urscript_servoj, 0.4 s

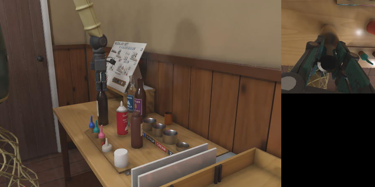R joints 142 -3 10 121 -10 -21 26, 617 -125 205, 0 0 -100, -12 -99 0, 24. Torso joints 713. Camera 364 -1266 481, 37 89 -26, 92 -39 -1
servoj([2.4825, -0.0502, 0.1739, 2.1136, -0.1809, -0.3706, 0.4594])
rq_move(200)
set_torso([0.713])

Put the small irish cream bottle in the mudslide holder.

servoj([2.5023, -0.0421, 0.1753, 2.1187, -0.1804, -0.3849, 0.4555])
rq_move(255)
